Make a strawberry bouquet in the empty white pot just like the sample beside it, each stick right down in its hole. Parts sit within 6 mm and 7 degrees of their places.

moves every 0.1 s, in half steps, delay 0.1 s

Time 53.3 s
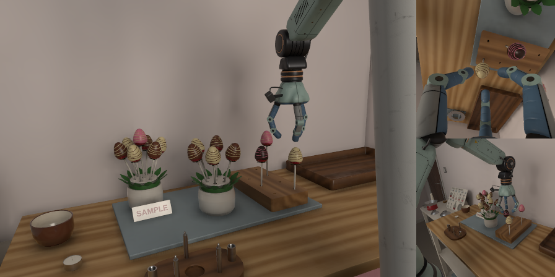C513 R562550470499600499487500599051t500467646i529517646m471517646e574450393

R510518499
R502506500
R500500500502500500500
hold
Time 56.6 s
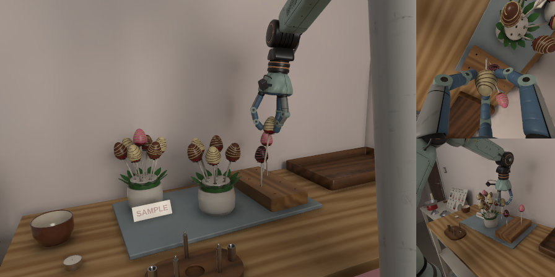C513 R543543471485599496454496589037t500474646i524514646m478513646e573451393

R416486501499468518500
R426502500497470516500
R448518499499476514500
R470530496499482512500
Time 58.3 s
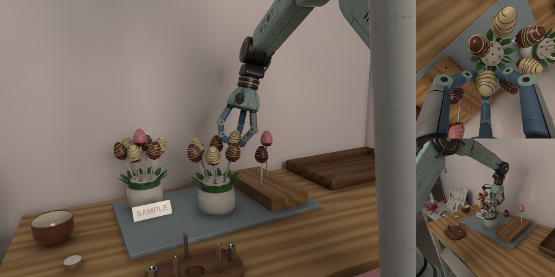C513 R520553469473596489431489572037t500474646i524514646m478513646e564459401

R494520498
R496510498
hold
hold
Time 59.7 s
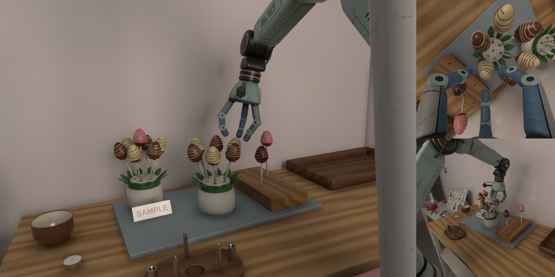C513 R524546473477597491433491573052t500466647i529517647m471517647e565458400

R562490576505512482500
R565504584505514484500
R565504582505514484500
R564504580505512484500
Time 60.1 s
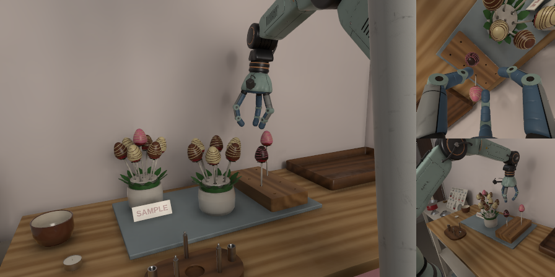C513 R538543489488599496439496579052t500466647i529517647m471517647e566464407

R558506573505510484500
R543516553505508486500
R524522531505508490500
R509514515
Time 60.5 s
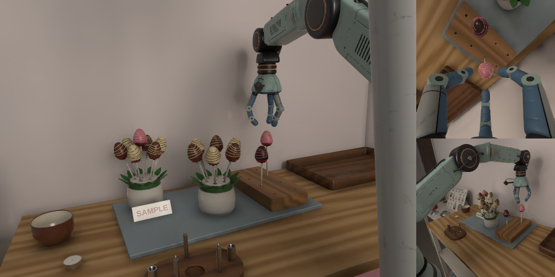C513 R549546502499600499445500584052t500466647i529517647m471517647e568476418

R502506504
hold
hold
R498518500500500498500
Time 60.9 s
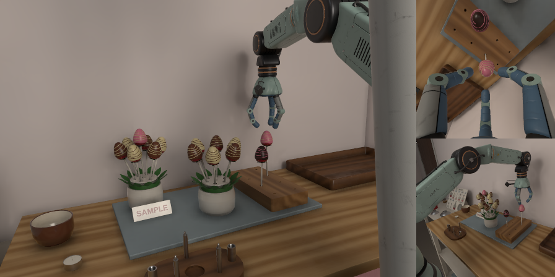C513 R550547504500600500446500584052t500466647i529517647m471517647e568478419

R498536500
R498546500
R500544502502500500500
R500540500
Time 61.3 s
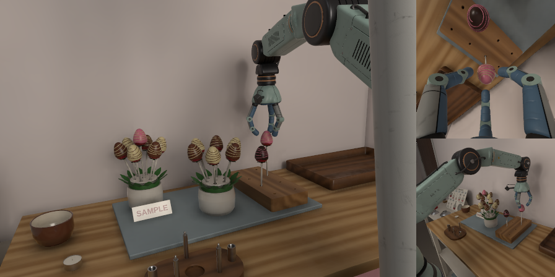C513 R550555504501600500446501584052t500466647i529517647m471517647e567479419

R500532500
R500518500
R500506500
hold
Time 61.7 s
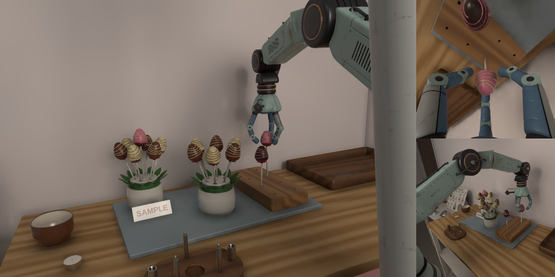C513 R550560504501600500446500584052t500466647i529517647m471517647e567480420

hold
Rt500506500i495497500m505497500
Rt500502500i498499500m502499500
Rt500505498i494496498m506496498
Rt500505500i496498500m504497500
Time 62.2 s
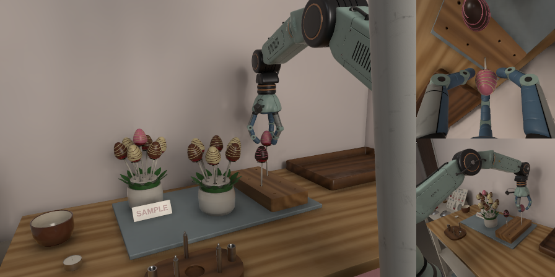C513 R550560504501600500446500584046t500469647i527515646m473515647e567480420

Rt500504500
Rt500503501i497499501m503499501
Rt500501499i498499499m502499499
Rt500504498i495496497m506497497
R500498500
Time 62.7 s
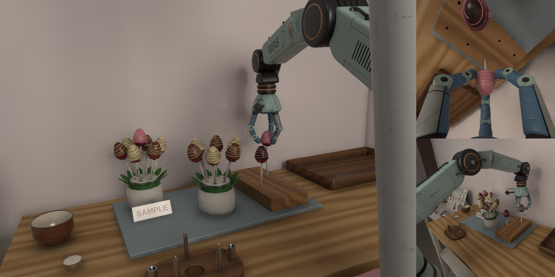C513 R550560504501600500446500584038t500473647i523514647m476513647e567480420

R500478500t500505499i494497498m506496498
R500452500
R500426500
R496406496
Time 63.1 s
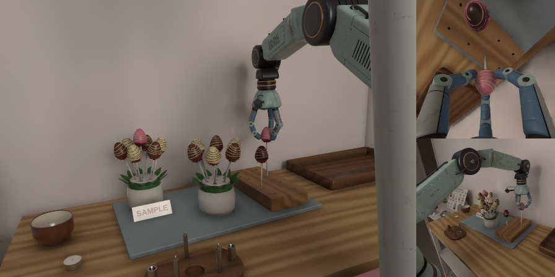C513 R550555504501600500446500584037t500474646i523513646m477513646e567479419

R487398485
R473404474
R460414462
R449422453
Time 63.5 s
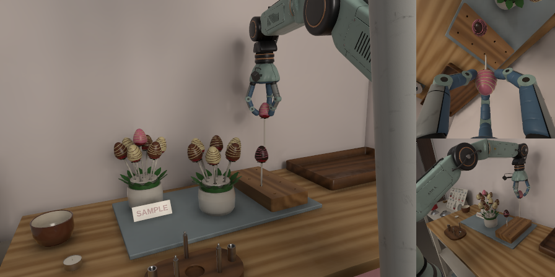C513 R547534501501600501446500584037t500474646i523513646m477513646e567474416

R445428449
R443430447498500502500
R439438442
R433448438
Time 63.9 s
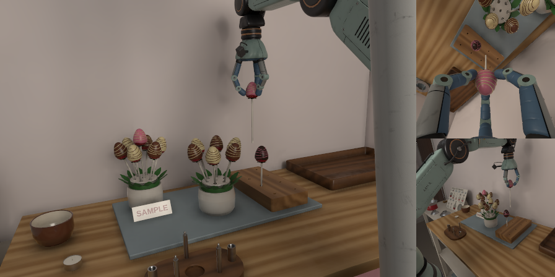C513 R535517490500600500446500584037t500474646i523513646m477513646e562466408

R430462434
R426476432
R426494432
R428514434
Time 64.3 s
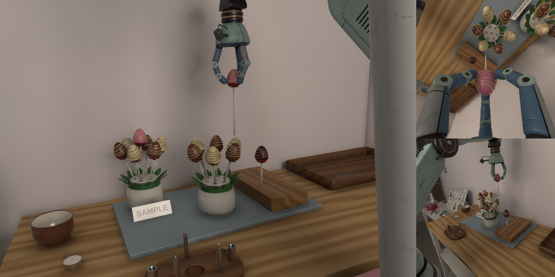C513 R519509476500600500446500584037t500474646i523513646m477513646e558459399

R443548447
R462580464
R481592485
R494592496
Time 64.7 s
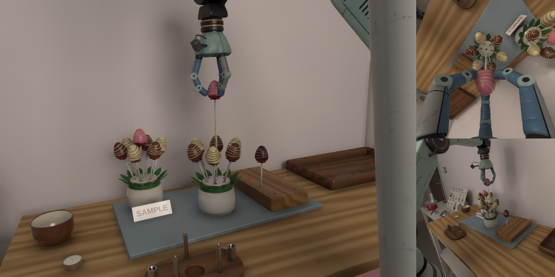C513 R507519464501600500446500584037t500474646i523513646m477513646e555455392

R500574500
R502550500500500502500
R502524500
R500506500
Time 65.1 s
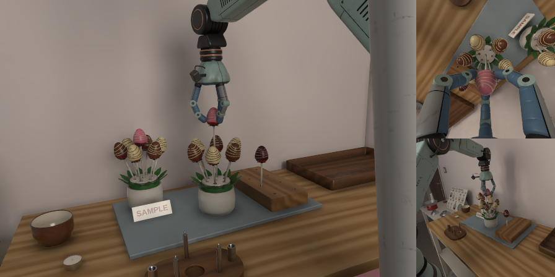C513 R506535463500600500446500584037t500474646i523513646m477513646e554456393

hold
hold
R500508500502500498500
R498514500504500496500
R498518500i496496499
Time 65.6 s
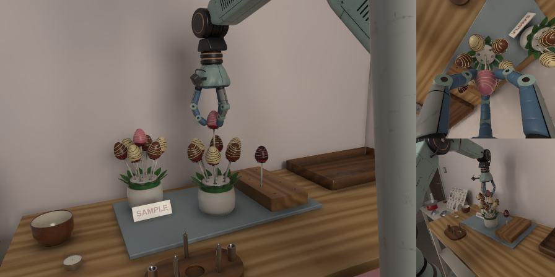C513 R506537463500600500446500584037t500474646i523513646m477513646e554456393

R500520500
R500524500
R500528500
R500530500
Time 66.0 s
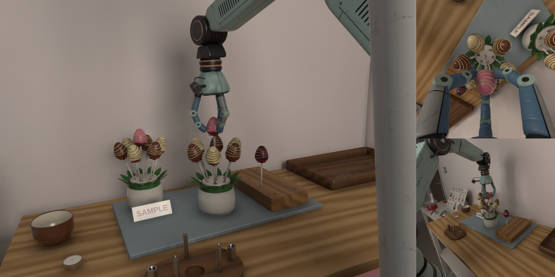C513 R506541463501600502446499584037t500474646i523513646m477513646e553457393

R500530500i494498498
R500524500
R500518500
R500510500
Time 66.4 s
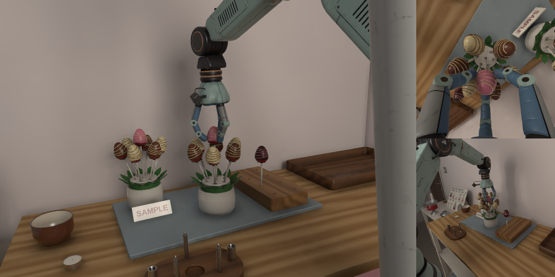C513 R506547463501600502446499584037t500474646i523513646m477513646e552458394

hold
hold
hold
hold
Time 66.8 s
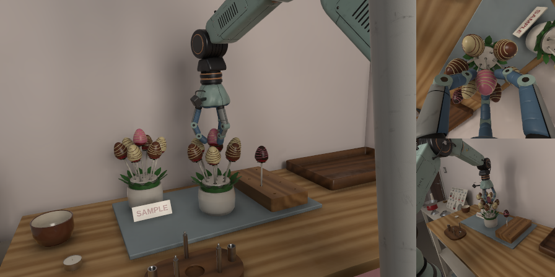C513 R506548463501600502446499584037t500474646i523513646m477513646e552459395

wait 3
Rt500503499i497498499m503498499
R500500500t500501500i499500500m501500500
R500498500t500498500i502501500m498501500
R500494500t500496500i504502500m497502500
R500478500t500493500i506503500m494503500
R500462500m495503500
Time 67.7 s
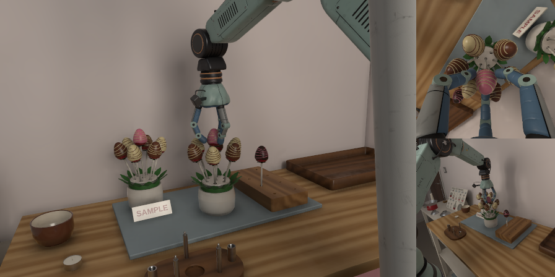C513 R506548463501600502446499584041t500472647i525514646m475514646e552458394

R500448498
R498440498
R498432500
R500430500
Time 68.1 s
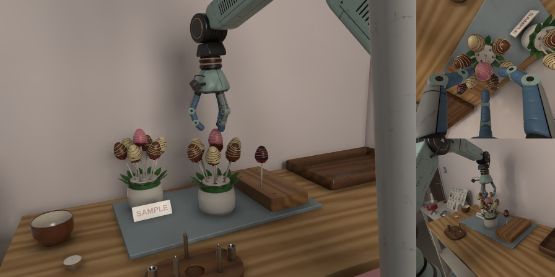C513 R506537463501600502446499584052t500466647i529517647m471517646e553456392

R500440500
R500460500
R500480500
R500494500
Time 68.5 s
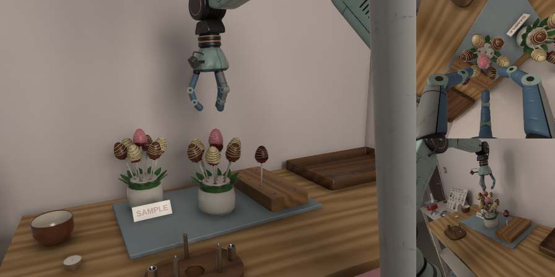C513 R505525463501600502446499584052t500466647i530517647m470517646e554455391

hold
R500500500
hold
hold
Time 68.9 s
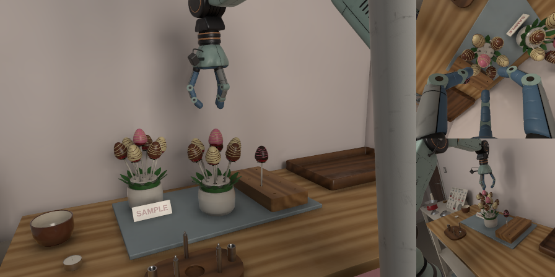C513 R505524463501600502446499584052t500466647i530517647m470517646e554455391

hold
hold
hold
hold
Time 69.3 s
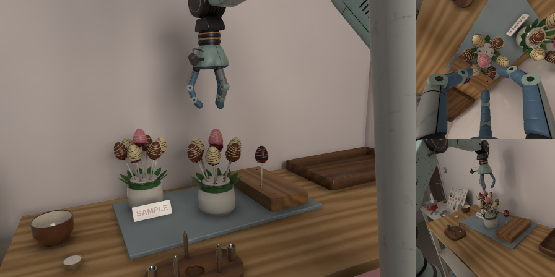C513 R505524463501600502446499584052t500466647i530517647m470517646e554455391

done
